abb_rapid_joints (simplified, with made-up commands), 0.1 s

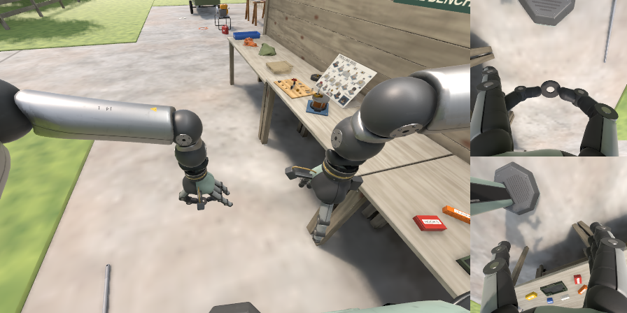R joints -40 129 53 144 -69 21 -169, 349 -236 1182, 0 1 -100, 97 -26 -1, 126, tips 0 -75 145, 23 74 147, 0 74 147, -23 74 147. L joints 104 20 -111 110 -70 7 91, 462 64 1071, 0 0 -100, -4 100 0, 26, tips 0 25 129, 23 -87 141, 0 -18 130, -23 -83 143. Torso joints 888. Base. Head -6 46. Camera 134 -10 1616, 69 -7 -72, -10 -99 0
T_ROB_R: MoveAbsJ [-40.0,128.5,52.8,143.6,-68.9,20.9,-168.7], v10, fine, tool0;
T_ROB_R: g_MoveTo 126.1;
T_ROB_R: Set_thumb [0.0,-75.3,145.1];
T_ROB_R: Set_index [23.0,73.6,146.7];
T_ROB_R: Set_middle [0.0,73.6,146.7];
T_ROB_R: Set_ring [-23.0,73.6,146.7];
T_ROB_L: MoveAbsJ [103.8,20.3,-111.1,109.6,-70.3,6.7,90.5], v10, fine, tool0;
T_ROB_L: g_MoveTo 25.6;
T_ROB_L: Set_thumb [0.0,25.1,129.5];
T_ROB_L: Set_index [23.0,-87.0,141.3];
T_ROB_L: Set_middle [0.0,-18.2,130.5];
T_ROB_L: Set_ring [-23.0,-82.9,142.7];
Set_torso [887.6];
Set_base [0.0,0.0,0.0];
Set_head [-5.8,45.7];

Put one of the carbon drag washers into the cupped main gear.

T_ROB_R: MoveAbsJ [-40.1,128.6,52.7,143.4,-68.9,20.9,-168.9], v150, fine, tool0;
T_ROB_L: MoveAbsJ [103.8,20.2,-111.1,109.4,-70.3,6.8,90.4], v200, fine, tool0;
T_ROB_L: g_MoveTo 10.8;
T_ROB_L: Set_thumb [0.0,20.6,128.0];
T_ROB_L: Set_index [23.0,-90.9,139.1];
T_ROB_L: Set_middle [0.0,-13.1,128.3];
T_ROB_L: Set_ring [-23.0,-83.3,142.6];
Set_base [30.1,12.1,-1.8];
